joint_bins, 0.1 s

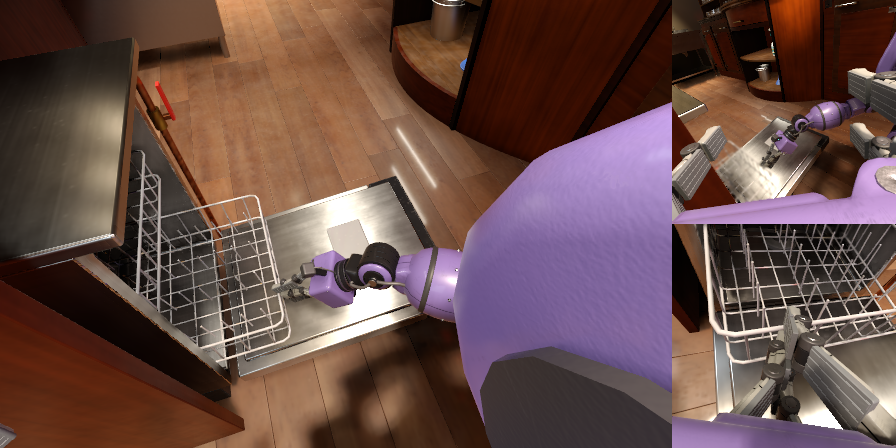R joints 72 19 -42 80 -139 39 -21, 641 233 287, 31 73 -61, 92 -39 0, 0. L joints -27 29 78 131 -19 71 -74, 318 366 754, 68 -72 -14, -72 -69 6, 128. Torso joints 24. Camera 272 197 1011, 58 -14 -80, -29 -96 -4

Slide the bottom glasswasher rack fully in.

133 118 127 118 122 127 131 0 128 128 128 128 128 128 128 255 128
